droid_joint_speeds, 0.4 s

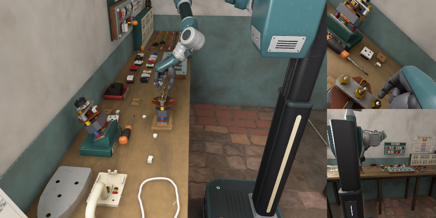R joints 103 21 -128 128 -140 71 -60, 433 7 936, 1 0 -100, 100 7 1, 12, tips 15 28 124, 15 65 125, 7 43 74, -10 40 66, -21 39 59. Torso joints 748. Base. Camera 347 924 1375, 8 -86 -51, -100 -10 0

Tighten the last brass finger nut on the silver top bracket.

[-0.01, -0.01, 0.00, -0.01, -0.01, 0.00, 0.01, 0.88, 0.000, 0.000, 0.000, 0.000, 0.000, 0.000, 0.000, 0.000, 0.000, 0.000, 0.000, 0.000, 0.000, 0.000, 0.000, 0.000, 0.000, 0.000, 0.000]
